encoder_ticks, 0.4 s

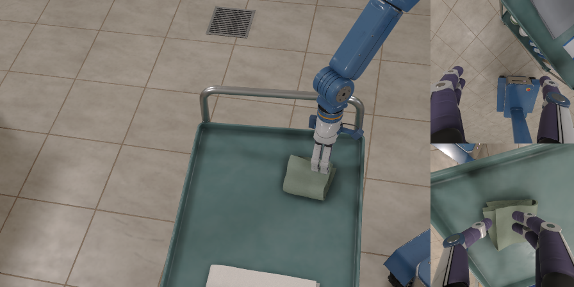R joints 148 17 103 -14 -37 -37, 556 -288 860, 12 8 -99, 79 60 15, 34, tips 0 -26 146, 12 25 146, -12 24 146. L joints 124 0 66 0 -57 90, 658 225 826, 0 0 -100, 0 -100 0, 126, tips 0 75 145, 12 -74 147, -12 -74 147. Torso joints 599. Camera 1274 558 2261, -29 -57 -77, -85 52 -7
3727,2240,3218,1890,1627,1630,34,0,-26,146,12,25,146,-12,24,146,3459,2048,2801,2048,1400,3072,126,0,75,145,12,-74,147,-12,-74,147,599

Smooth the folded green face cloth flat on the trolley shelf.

3734,2260,3233,1872,1643,1635,34,0,-27,145,12,25,146,-12,25,147,3458,2048,2800,2048,1400,3072,126,0,75,145,12,-74,147,-12,-74,147,599
